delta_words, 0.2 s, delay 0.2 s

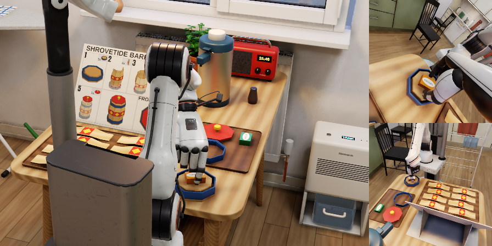R 66 961 1480, -1 100 -1, 17 -1 -99, 31, tips 21 31 176, 21 103 178, 9 63 96, -14 58 84, -31 57 76. Base. Camera 1772, 2 47 88, 100 -4 0

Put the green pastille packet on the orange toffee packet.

R up 4 tipaway 0 open 1t500499500i500500500m500499509r500500508l501499506
